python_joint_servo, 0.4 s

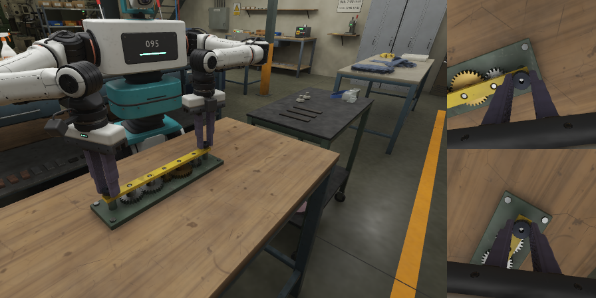R joints 72 57 -68 100 -99 99 102, 468 -310 75, 0 0 -100, -88 -48 0, 27. L joints 88 16 -89 98 -92 91 -102, 420 16 74, 0 0 -100, 5 100 0, 27. Torso joints 377. Base. Camera 1001 -416 443, -66 58 -48, 66 76 2
right.servo_j([1.259, 0.988, -1.184, 1.747, -1.720, 1.720, 1.781])
right.gripper.move(0.027)
left.servo_j([1.529, 0.288, -1.548, 1.703, -1.609, 1.586, -1.779])
left.gripper.move(0.027)
torso.move(0.377)
base.move(0.000, 0.000, 0.000)

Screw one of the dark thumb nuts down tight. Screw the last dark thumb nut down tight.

right.servo_j([1.232, 0.980, -1.148, 1.745, -1.732, 1.735, 2.668])
right.gripper.move(0.000)
left.servo_j([1.534, 0.287, -1.556, 1.701, -1.605, 1.580, -2.672])
left.gripper.move(0.000)
torso.move(0.378)
